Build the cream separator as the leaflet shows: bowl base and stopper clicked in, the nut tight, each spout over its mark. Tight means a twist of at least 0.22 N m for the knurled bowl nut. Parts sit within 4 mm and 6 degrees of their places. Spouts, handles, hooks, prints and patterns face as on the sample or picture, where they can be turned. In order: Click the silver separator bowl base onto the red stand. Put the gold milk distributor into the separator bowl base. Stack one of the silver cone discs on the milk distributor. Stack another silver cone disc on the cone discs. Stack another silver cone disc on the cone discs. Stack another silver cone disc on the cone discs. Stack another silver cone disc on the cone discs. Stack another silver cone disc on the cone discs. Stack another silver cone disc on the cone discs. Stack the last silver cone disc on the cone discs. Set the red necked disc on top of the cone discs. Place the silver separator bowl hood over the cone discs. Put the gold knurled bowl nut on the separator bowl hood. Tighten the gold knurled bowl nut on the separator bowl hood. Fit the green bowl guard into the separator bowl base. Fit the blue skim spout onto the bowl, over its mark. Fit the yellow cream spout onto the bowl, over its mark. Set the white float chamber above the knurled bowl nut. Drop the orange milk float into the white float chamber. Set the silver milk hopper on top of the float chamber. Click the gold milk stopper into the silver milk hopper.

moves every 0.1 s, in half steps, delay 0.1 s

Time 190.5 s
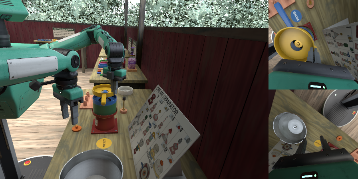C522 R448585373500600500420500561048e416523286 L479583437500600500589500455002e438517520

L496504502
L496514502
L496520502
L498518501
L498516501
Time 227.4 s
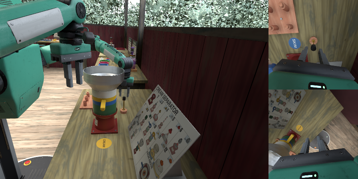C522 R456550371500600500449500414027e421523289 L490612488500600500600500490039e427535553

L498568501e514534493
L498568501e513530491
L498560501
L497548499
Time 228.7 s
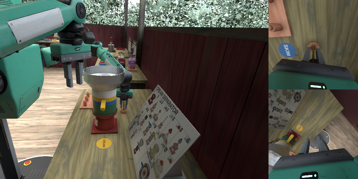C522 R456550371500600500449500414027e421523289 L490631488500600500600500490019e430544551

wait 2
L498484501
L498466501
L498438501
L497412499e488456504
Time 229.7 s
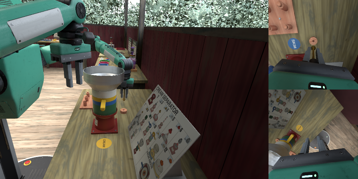C522 R456550371500600500449500414027e421523289 L490605487500600500599500489019e425530552

L497388490500506500500e492454488
L498388487500506500500e496454482
L498388483500508500500e497454477
L497390477500508500500
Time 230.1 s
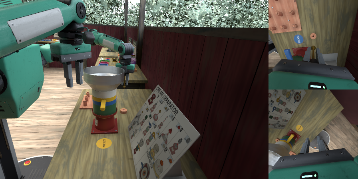C522 R456550371500600500449500414027e421523289 L490581485500600500599500485019e423520550

L495390471500508500500
L492392466500510500500
L489398456500510500500e506456457
L485404447500510500500e506454450
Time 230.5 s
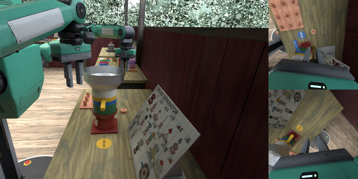C522 R456550371500600500449500414027e421523289 L489557477500600500597500477019e423511543

L476416434500510500500e507456447
L466430423500510500500
L452452417500510500500
L441474413500510500500
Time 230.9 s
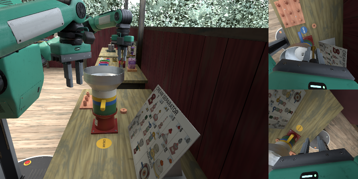C522 R456550370500600500449500414027e421523289 L483542462500600500596500470019e424502533

L430496417500510500500
L426510427500508500500e501484475
L434520448e497490486
L451528469498502501500e502500495
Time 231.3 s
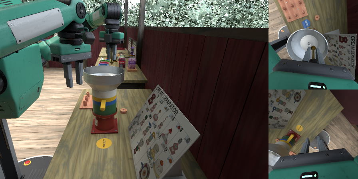C522 R456550370500600500449500414027e421523289 L470543447500600501594500465019e425499527

L473540486
L490552498
L497558504
L499558503
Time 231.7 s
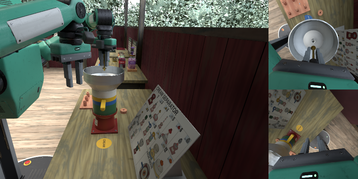C522 R456550371500600500449500414027e422523289 L466552444500600500594500465019e427502529

L496552502
L496542502
L496526502
L498514501
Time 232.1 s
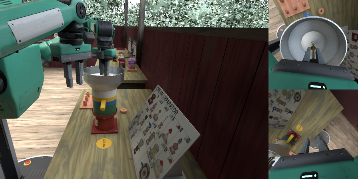C522 R456550370500600500449500414027e421523289 L466563444500600500594500465019e429506530

Le501498497
hold
hold
hold
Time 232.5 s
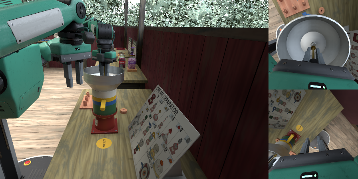C522 R456550370500600500449500414027e421523289 L466564444500600500594500465019e429506529

L498506501
L497514499
L496520500
L496520500
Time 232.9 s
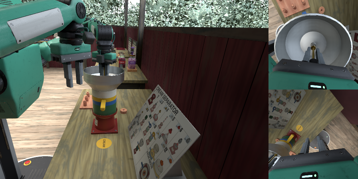C522 R456550370500600500449500414027e421523289 L466567444500600500594500465019e429507529

L496518502
L498514501
hold
hold
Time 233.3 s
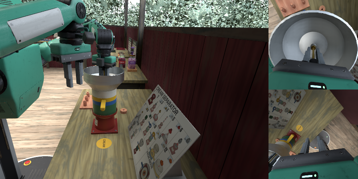C522 R456550370500600500449500414027e421523289 L466570444500600500594500465019e430508529

L496504502
L497510504
L497518504
L497526504
L497534504
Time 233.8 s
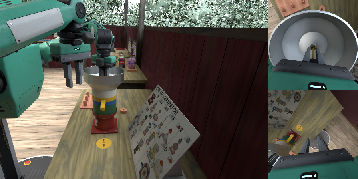C522 R455550370500600500449500414027e422523289 L465570444501600500594499465019e430508530

L497542504
L499548503
L499552503
L497554504
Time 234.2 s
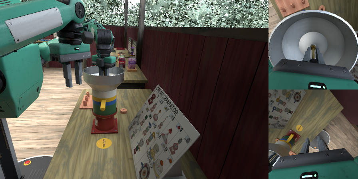C522 R455550370500600500449500414027e422523289 L465570444501600500594499465019e431509530

hold
hold
hold
L497544504
L497534504
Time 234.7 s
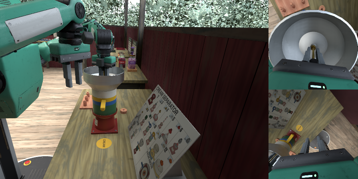C522 R455550370500600500449500414027e422523289 L465570444501600500594499465019e431509530

L497522504
L497512504e499498498
L497504504
L497498504
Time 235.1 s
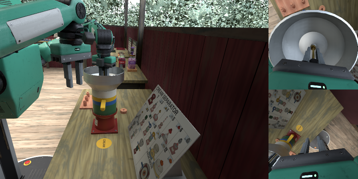C522 R456550370500600500449500414027e422523289 L466570444500600500594500465019e430508529

L498496505
L498494505
hold
hold
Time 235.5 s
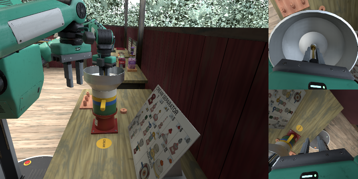C522 R456550370500600500449500414027e421523289 L466570444500600500594500465019e430508530

L498496501
hold
hold
L496500502
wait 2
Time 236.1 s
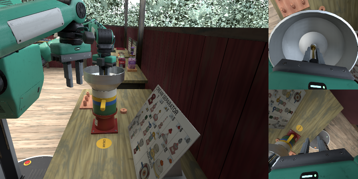C522 R456550370500600500449500414027e421523289 L466570444500600500594500465019e430508530

hold
L498500501499500498520
hold
hold
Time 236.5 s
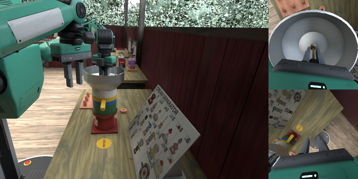C522 R456550370500600500449500414027e421523289 L466570444500600500594500465039e430508530

hold
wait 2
L497486504
L497468504
L498440501
